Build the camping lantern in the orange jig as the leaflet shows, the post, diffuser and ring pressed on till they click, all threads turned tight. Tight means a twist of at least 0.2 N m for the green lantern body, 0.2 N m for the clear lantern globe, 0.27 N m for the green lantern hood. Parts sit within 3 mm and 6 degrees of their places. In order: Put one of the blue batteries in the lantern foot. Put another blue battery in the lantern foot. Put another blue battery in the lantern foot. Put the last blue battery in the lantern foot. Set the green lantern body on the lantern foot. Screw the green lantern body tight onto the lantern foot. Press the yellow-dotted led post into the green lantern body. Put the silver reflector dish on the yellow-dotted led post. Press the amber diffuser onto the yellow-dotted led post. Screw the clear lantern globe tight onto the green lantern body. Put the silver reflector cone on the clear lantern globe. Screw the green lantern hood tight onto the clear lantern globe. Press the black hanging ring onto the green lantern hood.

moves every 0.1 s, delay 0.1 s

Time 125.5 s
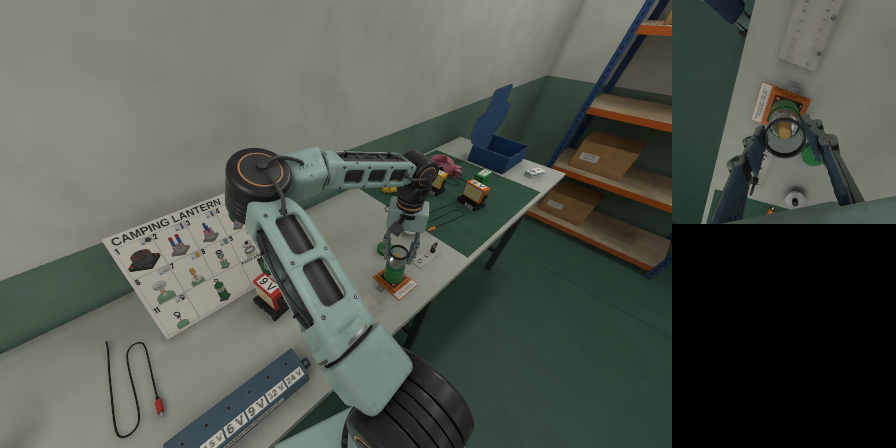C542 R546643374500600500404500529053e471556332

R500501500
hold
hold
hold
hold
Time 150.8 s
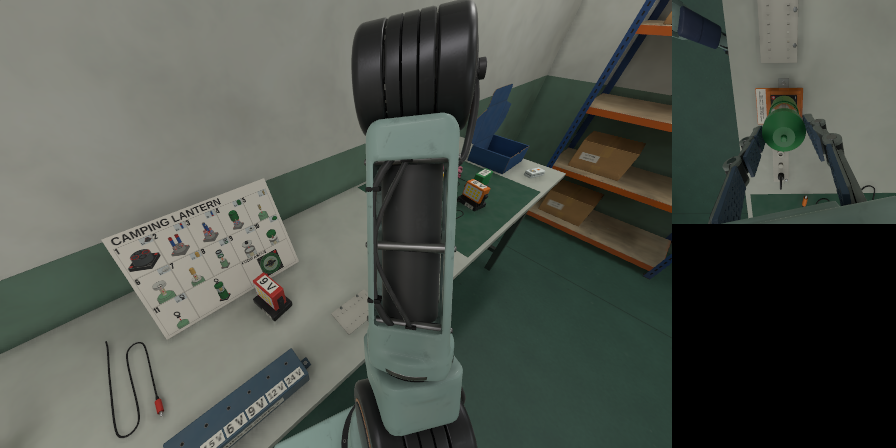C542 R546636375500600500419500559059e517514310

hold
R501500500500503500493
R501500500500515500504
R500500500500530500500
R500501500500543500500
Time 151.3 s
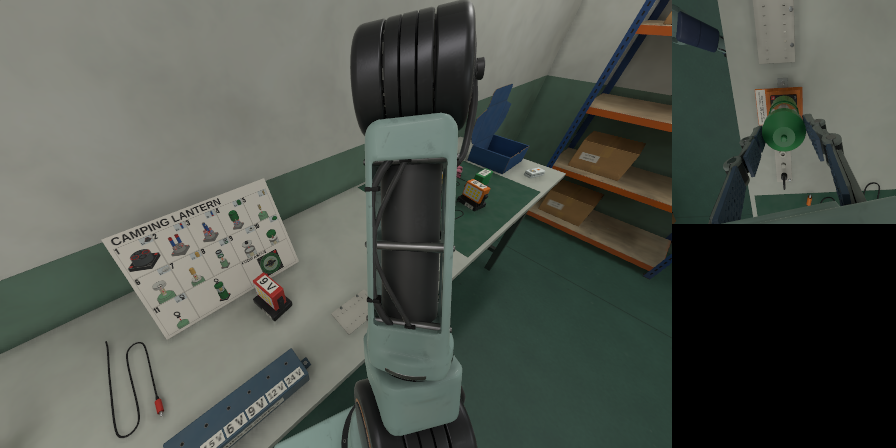C542 R546636375500600500425500567059e517514310

R500501500501551500500
R500500500501555501500
R500500500501555501500
R500501501500554500500
R500501501500555500500e482506506
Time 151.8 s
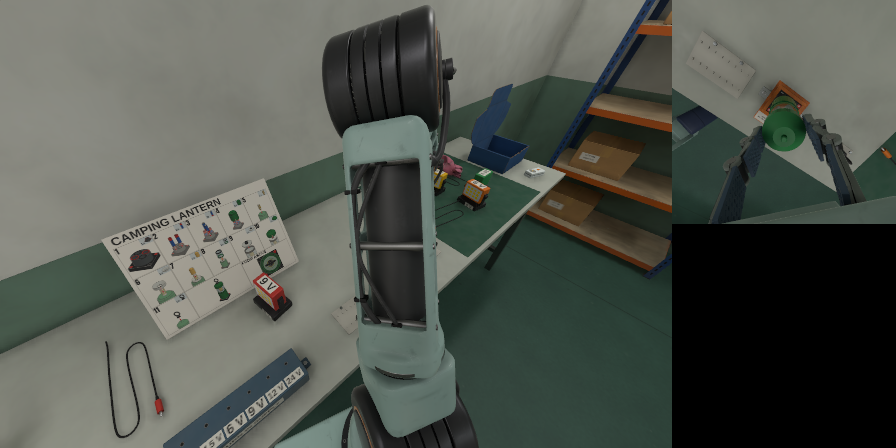C542 R546636374500600500509500600059e511516312

R500501501501554500500
R500500500501554500500
R501500500501555500500e480508505
R501500500501554500500
R500500500501554499500
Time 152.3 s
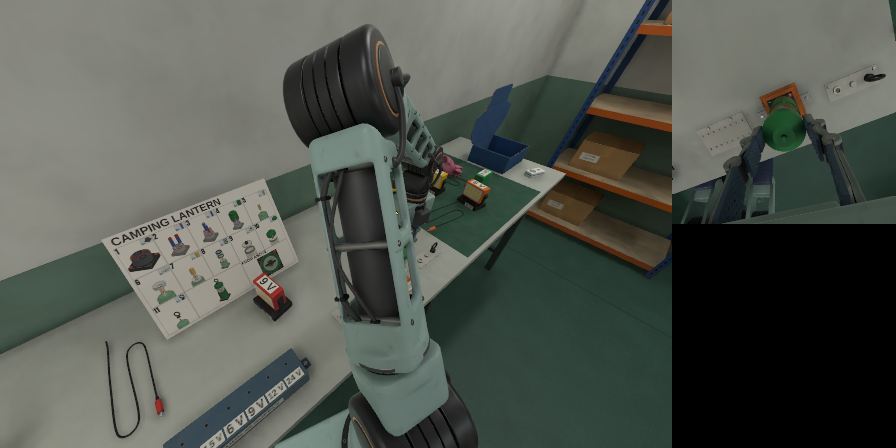C542 R546636375499600500590501543059e502520316

R500500500500554499500e478512506
R501500500500554499500
R501500500500555500500e478516508
R501500500500554500500
R500500500500554499500
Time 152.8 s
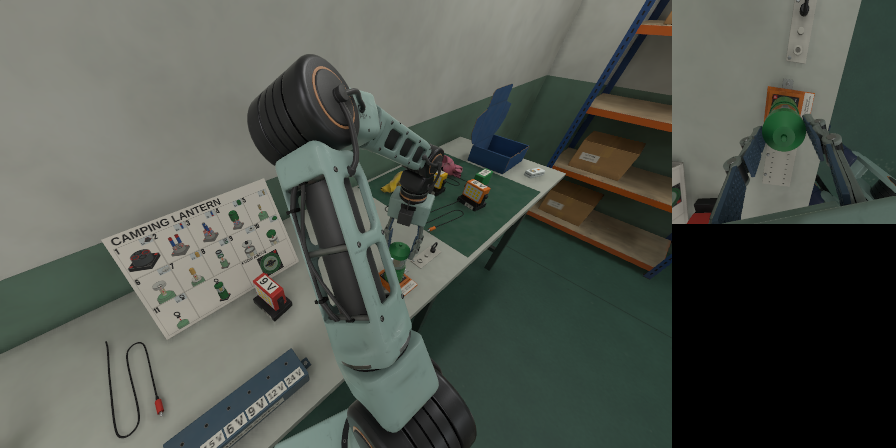C542 R546636375499600500583501445059e491526319

R500500500500554499500e478519508
R500500499500554500500
R500500499500554500500e482521509
R500500500500555500500
R499500500500554500500
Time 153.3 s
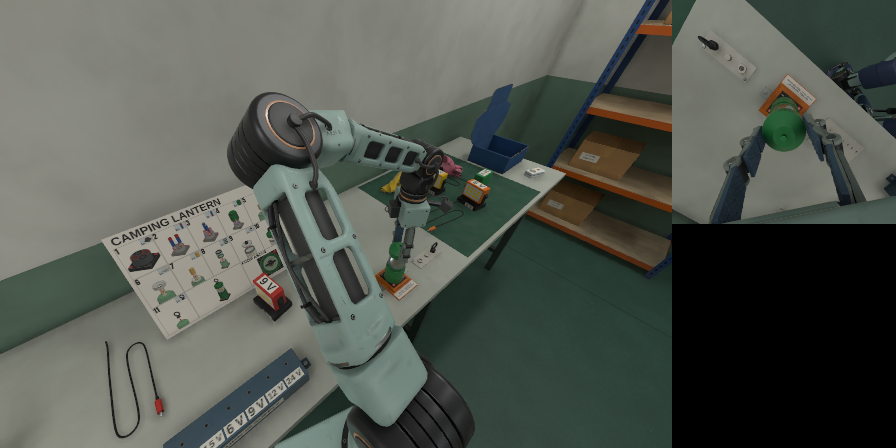C542 R546636375500600500496500400059e481536324

R500500500500554500500e486521508
R500500499501555500500
R500501500501555500500e488522508
R500501500501554500500
R500501500500555500500e491521507
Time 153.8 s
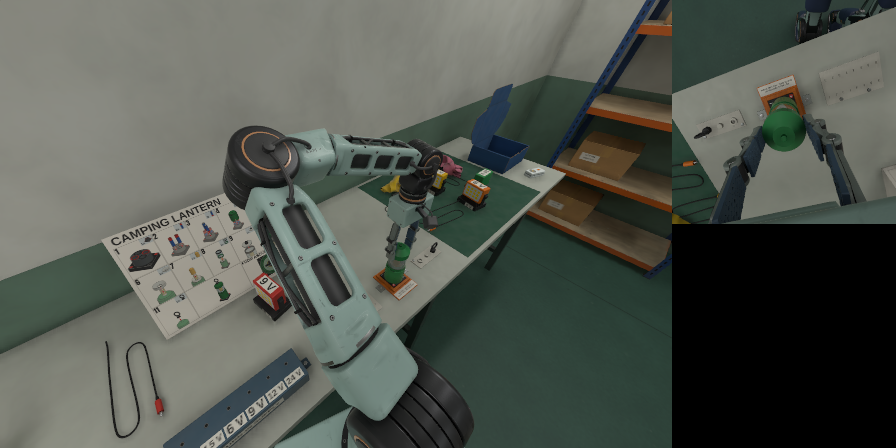C542 R546637375500600500412500452059e474548329

R500501500500555500500
R500501499500553500500e491520505
R500500499500542500500
R500500499500530500500
R500501500500521500500
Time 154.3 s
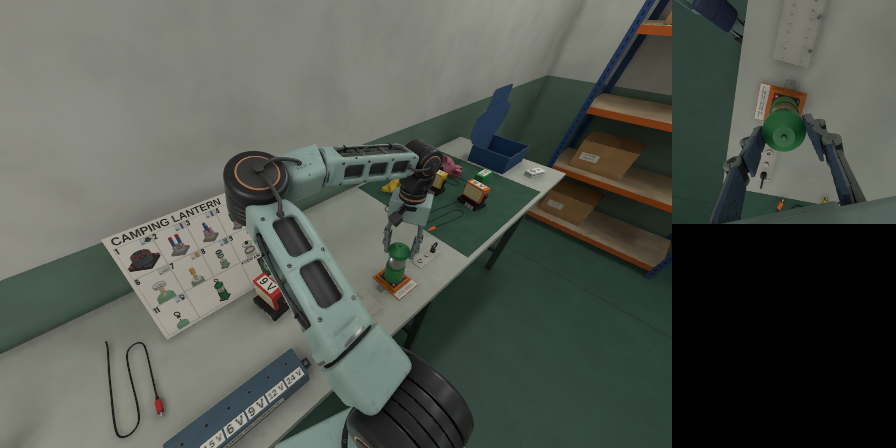C542 R546637375499600500410499543059e470557332

R500500500500513500500
R500500500500507500500
hold
hold
R500500499500503500515
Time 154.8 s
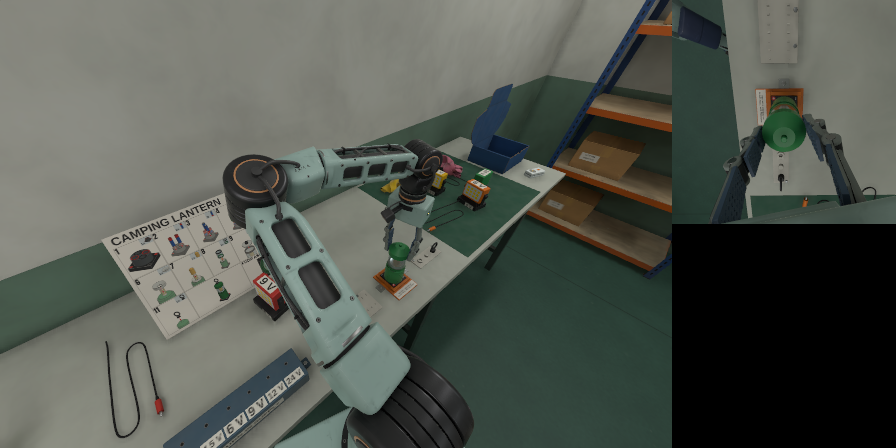C542 R546637375500600500420500560058e470559332

hold
R500500500
hold
hold
R500495500
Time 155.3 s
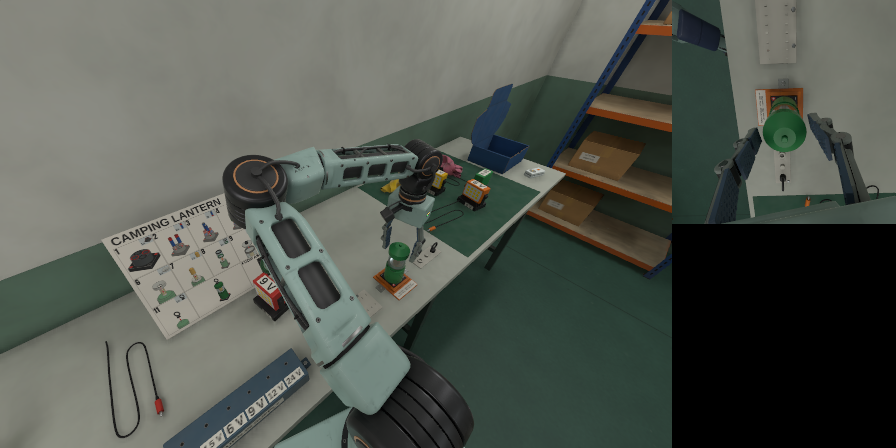C542 R546637375500600500421500562073e470559332

R500488500e500498499
R501480500500497500500
R503475502500491500500
R509477506500479500500
R517483512500467499460e520484505
